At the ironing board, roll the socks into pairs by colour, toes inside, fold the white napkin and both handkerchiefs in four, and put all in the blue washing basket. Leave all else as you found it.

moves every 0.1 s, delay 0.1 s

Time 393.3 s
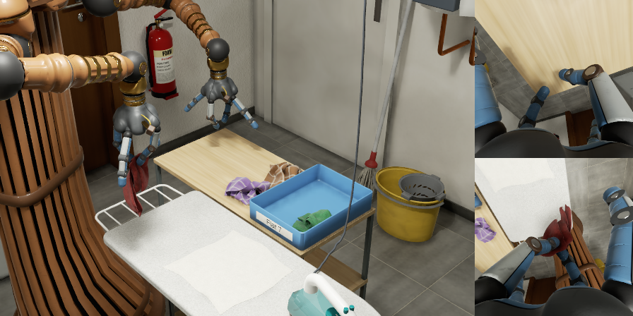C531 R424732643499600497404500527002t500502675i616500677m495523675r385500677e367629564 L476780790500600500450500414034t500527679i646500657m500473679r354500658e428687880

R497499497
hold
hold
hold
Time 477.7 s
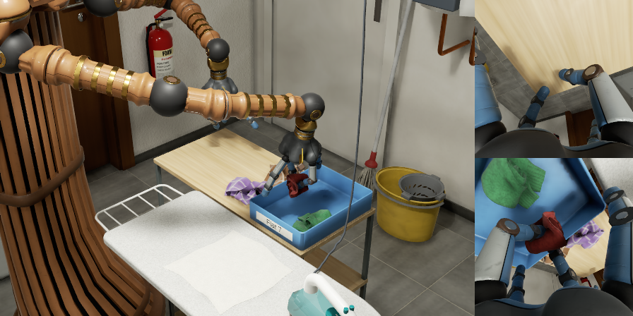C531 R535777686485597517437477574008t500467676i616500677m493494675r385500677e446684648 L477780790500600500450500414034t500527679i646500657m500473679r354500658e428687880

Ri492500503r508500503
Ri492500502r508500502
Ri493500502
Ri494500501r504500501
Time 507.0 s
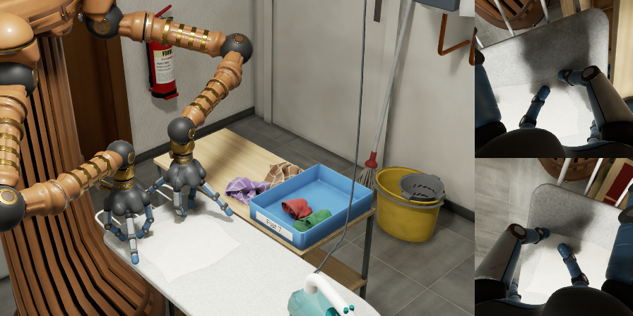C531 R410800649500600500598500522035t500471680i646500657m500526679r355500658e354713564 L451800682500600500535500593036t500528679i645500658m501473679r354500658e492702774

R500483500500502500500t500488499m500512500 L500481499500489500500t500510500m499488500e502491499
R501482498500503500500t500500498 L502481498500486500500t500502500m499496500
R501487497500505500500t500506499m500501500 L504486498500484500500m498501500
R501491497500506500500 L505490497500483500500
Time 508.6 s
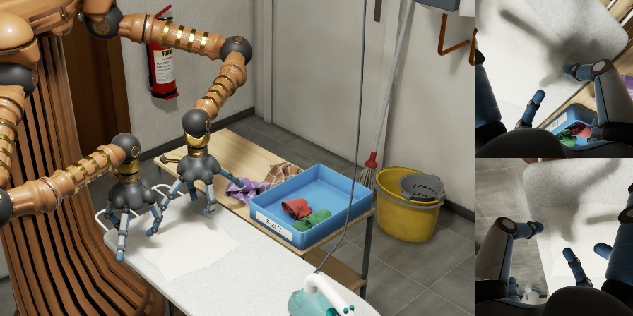C531 R417789639500600500597500478061t500460679i646500657m500540679r355500658e347713563 L463788670500600500444500583061t500540679i645500658m500460679r354500658e491704770

R513502488500518499500 L512503490500489500500e498505492
R513502488500517499500 L511504491499489499500e498505492
R513503489500517500500 L509505492499489499500e498505493
R512507491499516500500 L506509494499491500500e497507494
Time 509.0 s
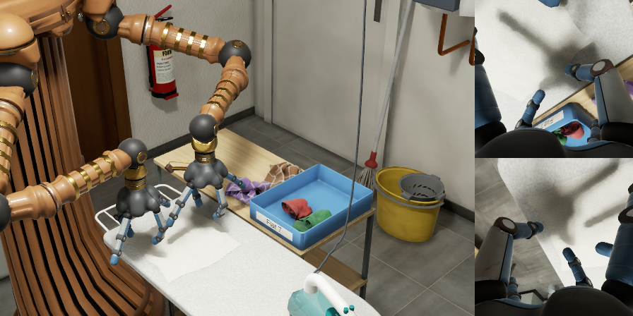C531 R423791633500600501588500452060t500460679i646500657m500540679r355500658e345717564 L469790666500600500430500572061t500540679i645500658m500460679r354500658e490706766

R510513493499515500500 L504514496500495500500
R507514496500511499500 L503515498500498499500
R504511497500507499500 L501512500
R501507499 L500507501
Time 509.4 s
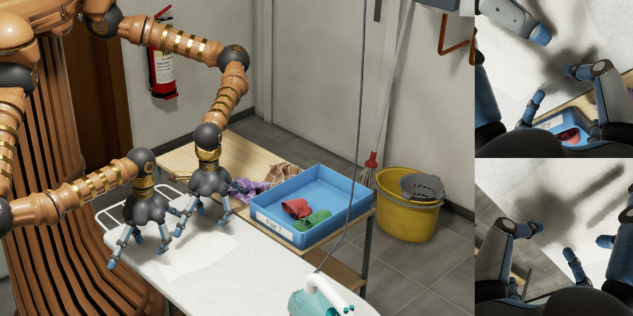C531 R427796630500600501576500435060t500460679i646500657m500540679r355500658e344722566 L471796663500600501425500566061t500540679i645500658m500460679r354500658e489710765

R500503501499501500500
hold
hold
hold
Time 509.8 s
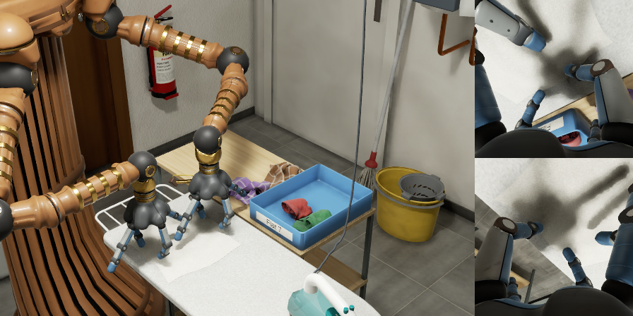C531 R427798630500600500575500434060t500460679i646500657m500540679r355500658e345723567 L471798663500600500425500567061t500540679i645500658m500460679r354500658e489710765

R501500500 L499501499
R503502498 L498502497499500500500
R503504499 L498503498
R501504500 L500504500499500499500
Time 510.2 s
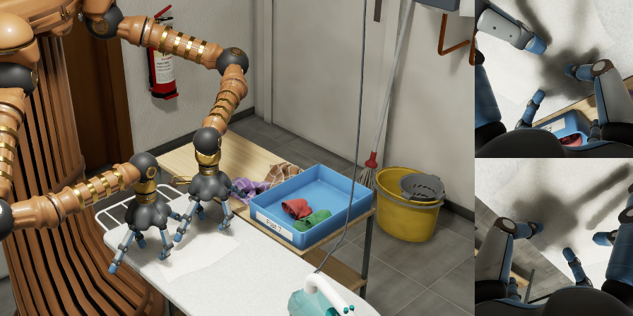C531 R428799629500600500575500434060t500460679i646500657m500540679r355500658e345723567 L471799662500600500425500567061t500540679i645500658m500460679r354500658e488711764

R500504501 L500505501
R499504501 L499504501
R499503502 L499502501
hold
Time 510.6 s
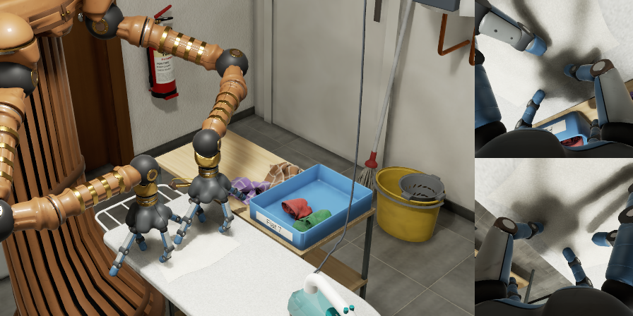C531 R428800629500600500575500434060t500461679i646500657m500540679r355500658e345724567 L471800662501600499425501567060t500539679i645500658m500460679r354500658e488712764

hold
Rt500502500m500497500 L500502501t500498500m500503500
Rt500508500m500492500 Lt500492500m500508500
Rt500511500m500488500 Lt500489500m500512500
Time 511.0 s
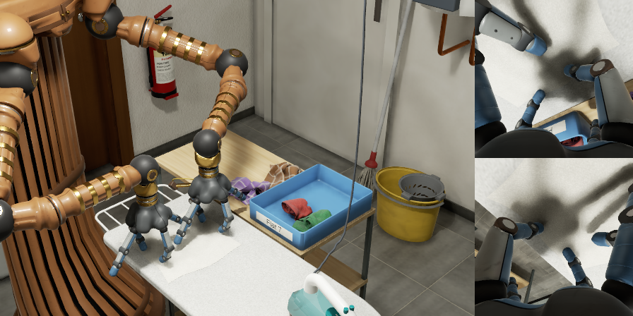C531 R428800629499600500575500434057t500462679i646500657m500538679r355500658e345724567 L471800662500600500426501567056t500538679i645500658m500462679r354500658e488712764

Rt500499500m500488500 L500502501t500502500m500512500
Rm500488500 Lm500512500
Rm500487500 Lt500507500m500513500
Rm500488500 Lt500501501m500507500
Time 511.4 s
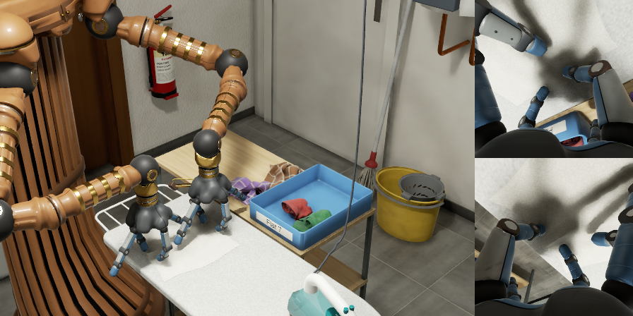C531 R429800628500600500575500434042t500463678i646500657m500525679r355500658e345724567 L471800662501600499425501567043t500537678i645500658m500475679r354500658e488712764

Rt500510497i498500502m500489494r502500502 Lt500489497i497500502m500511493r503500503
Rt500521492i495500505m500479485r507500506 Lt500479492i493500506m500522485r507500506
Rt500527488i491500508m500472478 Lt500474488i492500506m500529479r508500506
Rt500519491i491500507m500480485r508500506 Lt500483491i492500506m500521485r508500506
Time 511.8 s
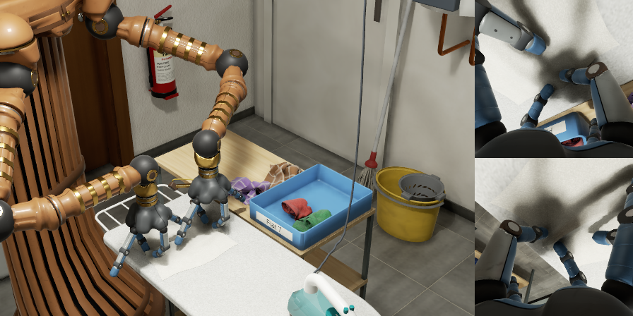C531 R428801629500600500575500434001t500482671i642500662m500502666r360500662e345724567 L471801662501600499425501567002t500518671i640500662m500497667r360500662e488712764

Rt500487508i504500496m500518513r494500495 Lt500492496i492500506m500510494r508500506
Rt500493505i505500496m500510508r495500496 Lt500515509i509500493m500479515r492500493
Rt500504499i499500500m500496500r501500501 Lt500509509m500482515r490500492
Rt500522489i492500506m500472482 Lt500501507i510500492m500484513
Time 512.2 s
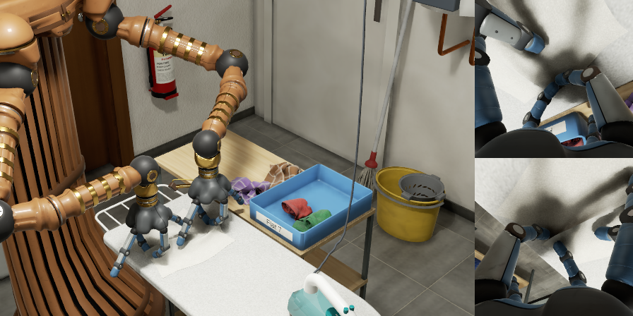C531 R429801629500600500575500434013t500478675i642500661m500510673r357500661e345724567 L471801662501600499425501567015t500523676i642500661m500489675r358500661e488712764

Rt500503504i503500498m500509506r501500500 Lt500491501m500497502r496500497
Rt500500505i508500494m500512507r493500493 Lt500481495i495500504m500517492r505500504
Rt500507499i503500497m500498498r494500494 L500500501t500477489i492500506m500527484r508500506
Rt500516491i496500503m500480486r498500498 Lt500481490i492500506m500525485r508500506
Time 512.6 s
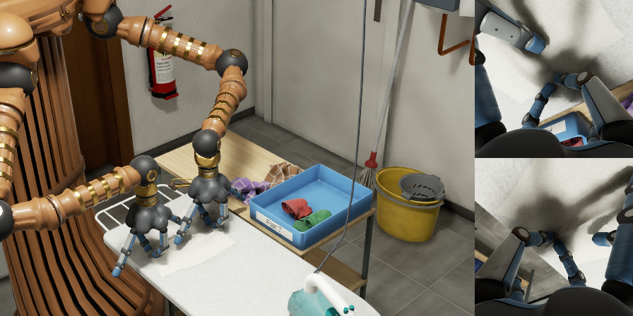C531 R428801629500600500575500434007t500486677i644500660m500512676r362500664e345724567 L471801662501600499425501567000t500508675i641500661m500494674r359500661e488712764

Rt500520488i492500506m500474481r503500502 Lt500487492i492500506m500518488r508500506
Rt500516490i492500506m500478484r504500503 Li492500506r508500506
Ri492500506r503500502 Li492500505r508500505
Ri492500505r501500501 L499497501t500512503i510500492m500486504r490500492
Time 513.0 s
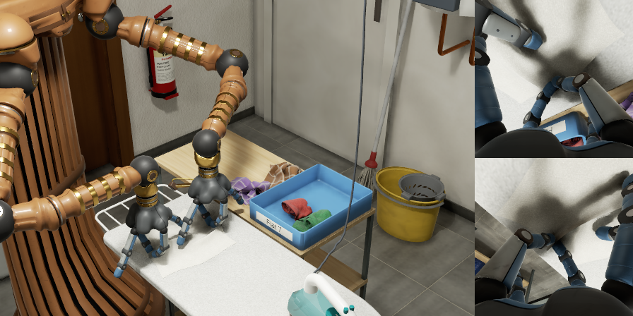C531 R429801629500600500575500434000t500490675i634500667m500509674r370500670e345724567 L471800662501600499425501567000t500508676i632500668m500494674r368500668e488712764

Rt500516489i492500505m500477483 L499492501501500501500t500515502i514500489m500480504r488500491
Ri492500505r499500499 L499488501t500520503m500474505r489500493
Ri492500505 L499487501t500520502i505500496m500478503r494500496
Ri491500505 L500487501500499500500i502500499
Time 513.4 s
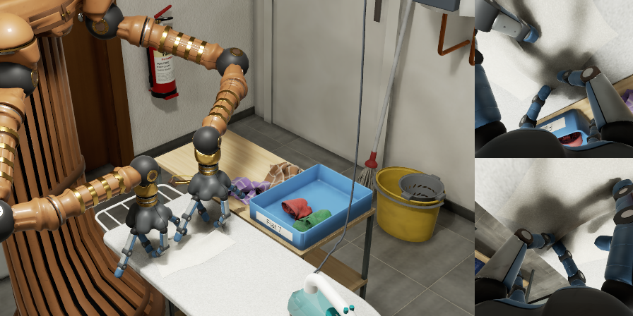C531 R429801629500600500575500434000t500490675i625500673m500508674r373500672e345724567 L470796662500600500425500567038t500528678i645500658m500471679r356500659e488710764

Rr498500499 L500489501r498500498
R499498501i495500502 L499492501t500502500
R499495501i496500502 L499494501m501500500
R500493501i497500501 L499495501m500501500r497500497
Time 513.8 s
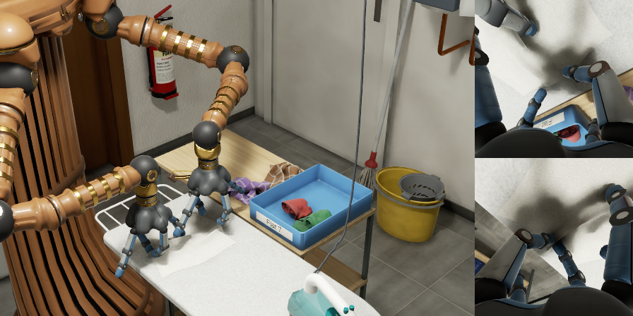C531 R428800629500600500575500434000t500490675i618500676m500508674r373500672e345724567 L471792662500600500425500566051t500535679i646500657m500465679r357500660e489709764

R500492501
R499492501 L500498501
R499491501
R500492501
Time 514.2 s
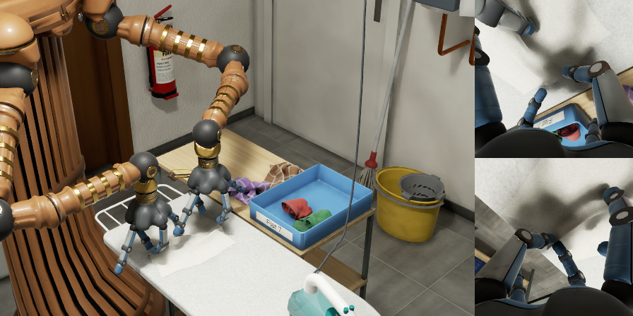C531 R428797629500600500575500434000t500490675i616500677m500508674r372500672e345723567 L471792662500600500425500566050t500535679i646500658m500466679r357500660e489709764

R500494501
hold
hold
hold
hold
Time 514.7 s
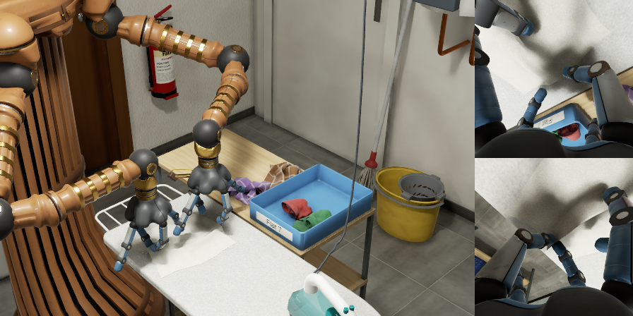C531 R429795628500600500575500434000t500490675i616500677m500508674r372500672e345722566 L471792662500600500425500566050t500535679i646500658m500466679r357500660e489709764

hold
hold
hold
hold
hold
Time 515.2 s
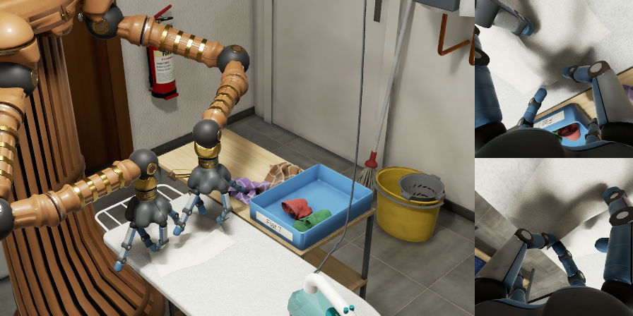C531 R429795628500600500575500434000t500490675i616500677m500508674r372500672e345722566 L471792662500600500425500566050t500535679i646500658m500466679r357500660e489709764

hold
hold
hold
hold
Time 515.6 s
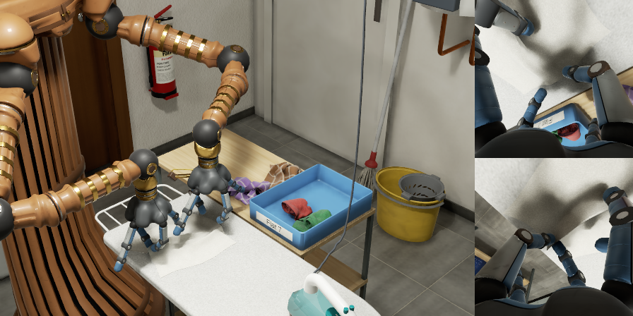C531 R429795628500600500575500434000t500490675i616500677m500508674r372500672e345722566 L471792662500600500425500566050t500535679i646500658m500466679r357500660e489709764

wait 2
R499496502 L498501502
R498493502 L497502503500498500500
R499491502 L496505503500496500500e499503500
R500490501 L494507504499496500500e499503500
R500491501 L495509503499497500500
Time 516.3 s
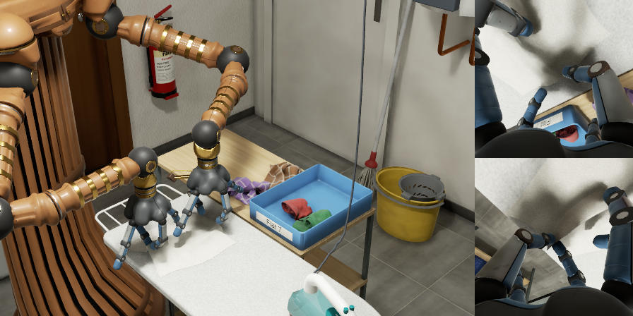C531 R428793629500600500575500434000t500490675i616500677m500508674r372500672e346721566 L470794663500600500422500563050t500535679i646500658m500466679r357500660e489710765

R499493502 L497509503500498500500
R499495502 L498509502
R499496501 L499508501
L499507501
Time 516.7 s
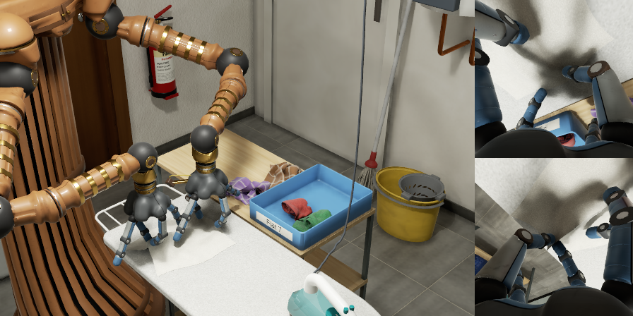C531 R428790629500600500575500434000t500490675i616500677m500508674r372500672e346720566 L468798663500600500421500561050t500535679i646500658m500466679r357500660e488712765

L499506501
L499504501
L500502502
L500501502
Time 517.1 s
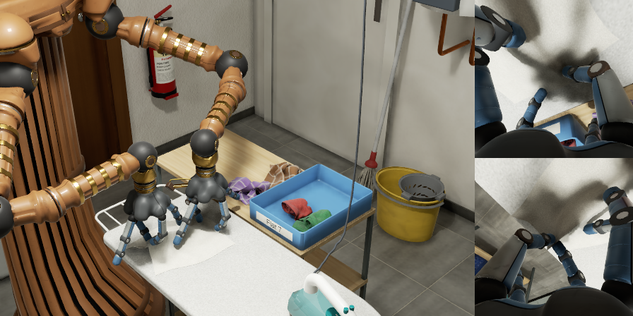C531 R428790629500600500575500434000t500491675i616500677m500508674r372500672e346720566 L468800663500600500421500561050t500535679i646500658m500466679r357500660e487713765

Lm500499500
hold
hold
hold
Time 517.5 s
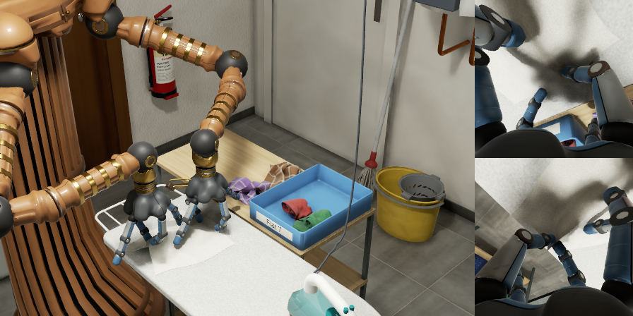C531 R428790629500600500575500434000t500491674i616500677m500508674r372500672e346720566 L468800663500600500421500561050t500535679i646500658m500465679r357500660e487713765

Lt500499500
hold
hold
hold
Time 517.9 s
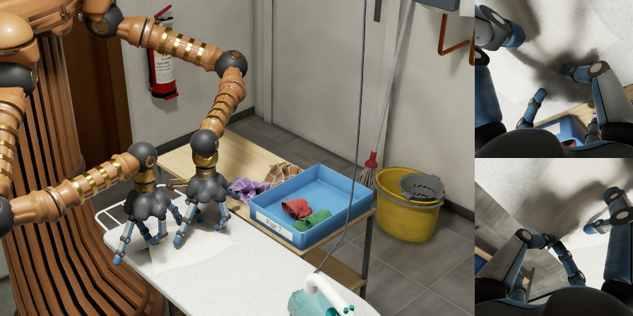C531 R428790629500600500575500434000t500491674i616500677m500508674r372500672e346720566 L468800663500600500421500561050t500535679i646500658m500465679r357500660e487714765

Lt500497500m500503500r497500498
Lt500495500m500504500
Lm500505500
Lt500495500m500505500
Lt500495500m500505500
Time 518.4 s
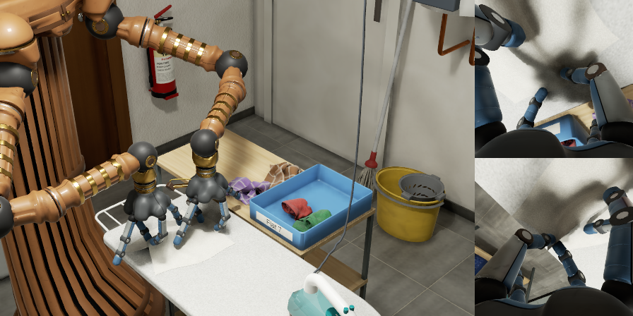C531 R428790629500600500575500434000t500491674i616500677m500508674r372500672e346720566 L468800663500600500421500561041t500530679i646500658m500469679r354500658e487713765

Lm500505500
L499501501t500495500m500505500
Lt500495500m500505500
Lm500505500
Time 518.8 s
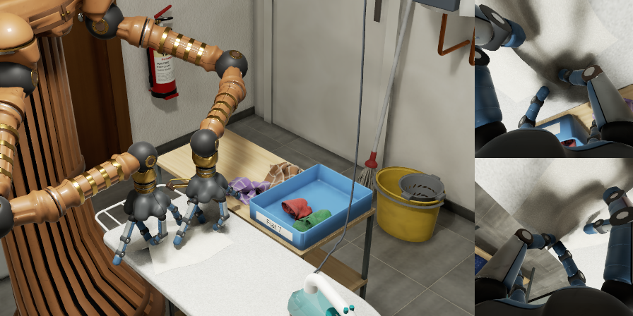C531 R428790629500600500575500434000t500491674i616500677m500508674r372500672e346720566 L468800663500600500421500561030t500524679i646500658m500474679r354500657e487713765

Lt500495500m500505500
Lt500495500m500505500
Lt500495500m500505500
Lt500495500m500505500
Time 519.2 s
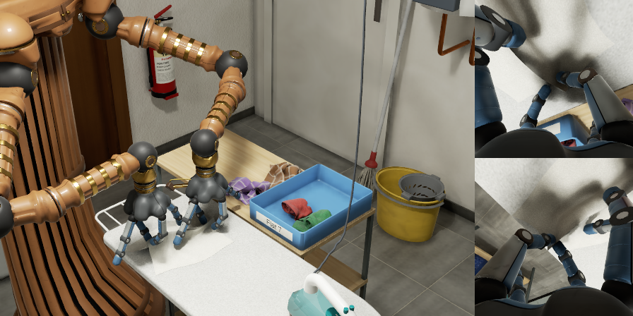C531 R428790629500600500575500434000t500491674i616500677m500508674r372500672e346720566 L468800663500600500421500561019t500518679i646500658m500480679r354500657e487713764

Lt500495500m500505500
Lt500495500m500505500
Lt500495500m500505500
Lt500495500m500505500
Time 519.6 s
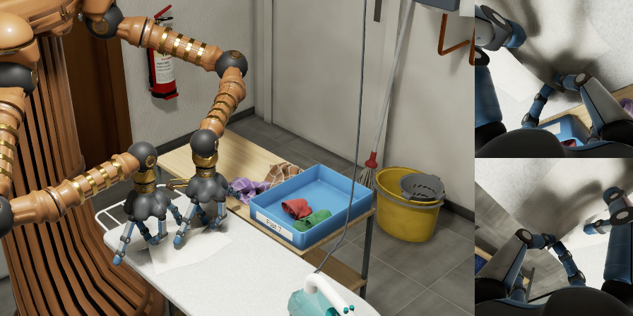C531 R428790629500600500575500434000t500491674i616500677m500508674r372500672e346720566 L468800663500600500421500561008t500512679i646500658m500485679r354500657e487713765

Lt500495500m500505500
Lt500495500m500506500
Lt500495500m500506500
Lt500493500m500507500
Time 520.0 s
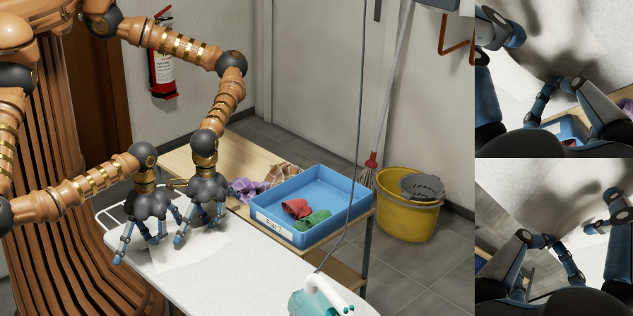C531 R428790629500600500575500434000t500491674i616500677m500508674r372500672e346720566 L468800663500600500421500561000t500509680i646500658m500489680r354500657e488713765

Lt500495499m500508500
Lt500485491i498500502m500520488r504500503
Lt500474484i494500505m500533477r507500506
Lt500467479i490500508m500540468r508500506
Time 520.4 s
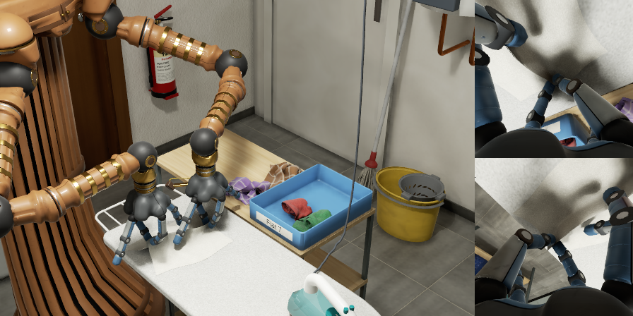C531 R428790629500600500575500434000t500491674i616500677m500508674r372500672e346720566 L468800663500600500421500561000t500509682i644500659m500491681r357500660e488713765

Lm500540470r508500506
Li492500506r508500506
Lt500469480i492500506r508500505
Li492500505r508500505
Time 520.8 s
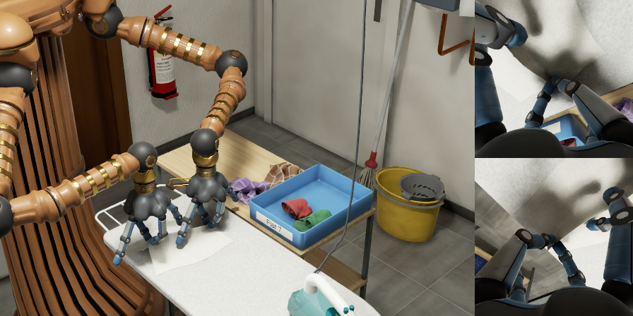C531 R428790629500600500575500434000t500491674i616500677m500508674r372500672e346720566 L468800663500600500421500561000t500507682i633500668m500490681r367500667e488713764

Li492500505r508500505
Li493500504r508500505
Li493500504r508500504
L499502502i494500503r508500504
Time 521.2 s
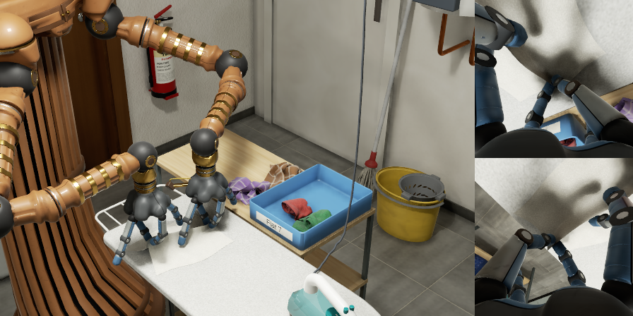C531 R428790629500600500575500434000t500491674i616500677m500508674r372500672e346720566 L468800663500600500421500561000t500507682i624500673m500490682r377500673e488713764

R500498501 L499499502i495500502r507500504
R500496501 L500493502i496500502
R499495501 L500488501i496500502r504500502
R499495501 L500484501i496500502e503490498
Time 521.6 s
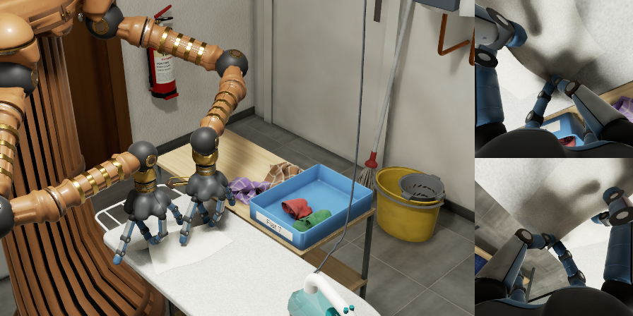C531 R428789629500600500575500434000t500491674i616500677m500508674r372500672e346720565 L469797663500600500421501561000t500507682i619500676m498490682r383500677e488712765

R499494500500499499500 L501481501
R500493499 L503480500
R501493499500499500500 L502482500500501500500
R502492499 L501482500
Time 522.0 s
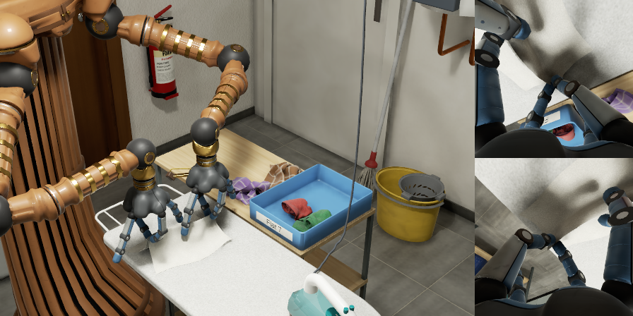C531 R429786628500600500576500435000t500491674i616500677m500508674r372500672e346719565 L469789663500600500421500562000t500506681i616500677m498489682r385500677e489708765

R502491499 L503481499500501500500
R502490498500499500500e504491497 L502483499
R502488498 L504482498
R503487497 L504482497e502488494
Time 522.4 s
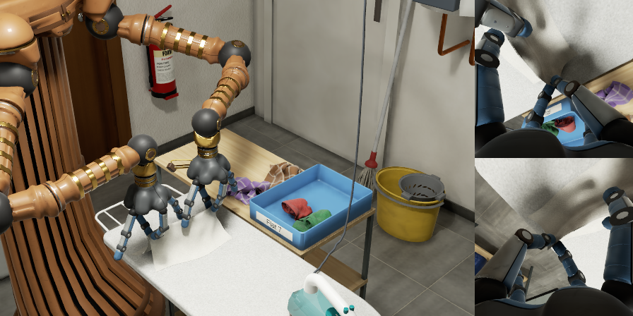C531 R430782627500600500577500436000t500491674i616500677m500508674r372500672e347715564 L471781661500600500422500563000t500506681i616500677m498489682r385500677e490704764

R504486496 L505483497e502487494
R505485495 L506483496500501500500
R505484494500499500500 L506483495
R505485495 L505485495
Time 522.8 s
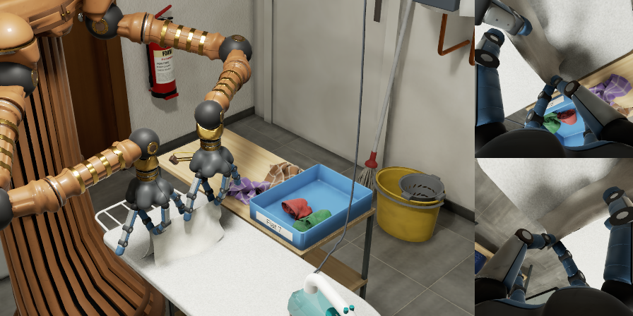C531 R432776624500600500577500436000t500491674i616500677m500508674r372500672e348712563 L474774659500600500423500563000t500506681i616500677m498489682r385500677e491699762

R504486496 L504488496
R502490498 L503491498
R502494499 L502494500
R500497500
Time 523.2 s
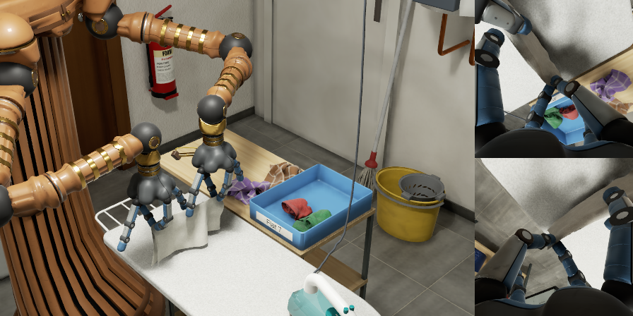C531 R434771622500600500577500436000t500491674i616500677m500508674r372500672e349709562 L475770657500600500423500563000t500506681i616500677m497489682r385500677e491697761

hold
hold
hold
hold
